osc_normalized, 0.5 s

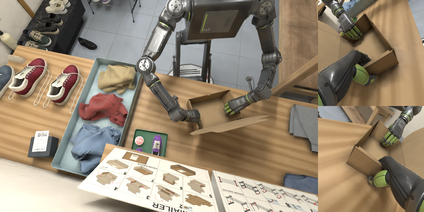R 503 -133 17, 1 2 -100, -18 98 1, 4, tips 15 42 123, 21 61 124, 4 61 125, -12 62 121, -27 62 109. L 453 117 28, -1 4 -100, -22 97 4, 27, tips 15 -27 123, 21 -69 124, 4 -70 124, -12 -74 121, -28 -70 109. Base. Camera 802 -332 1078, -34 1 -94, 6 100 -1

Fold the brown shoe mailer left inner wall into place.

[0.000, 0.000, 0.000, 0.000, 0.000, 0.000, 1.00, 0.000, 0.000, 0.000, 0.000, 0.000, 0.000, 0.000, 0.000, 0.000, 0.000, 0.000, 0.000, 0.000, 0.000, 0.000, -0.006, 0.030, -0.008, 0.020, 0.013, 0.003, 0.79, 0.007, -0.046, -0.012, -0.004, 0.045, -0.003, 0.000, 0.031, -0.003, 0.000, 0.009, 0.000, 0.000, 0.011, 0.000, 0.000, 0.000, 0.000]
